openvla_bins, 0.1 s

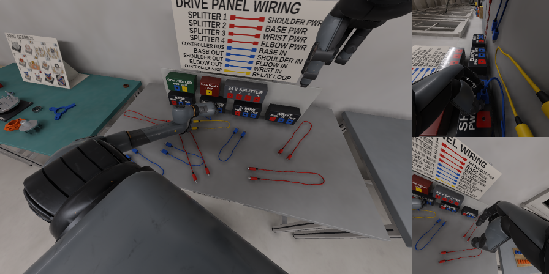R 202 -124 265, 0 60 80, 58 -66 49, 16, tips 17 24 124, 26 69 125, 6 44 75, -13 40 67. L 35 -154 779, 24 -27 93, -95 10 28, 6, tips 10 -31 121, 25 -62 123, 6 -45 63, -14 -43 56. Base. Head 35 54. Camera 584, 0 -60 -80

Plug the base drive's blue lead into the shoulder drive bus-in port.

128 128 128 128 128 128 43 128 128 128 128 128 128 128 128 128 128 128 128 127 132 126 125 126 136 28 134 130 130 128 123 130 128 129 137 129 130 137 128 128 128 128 128
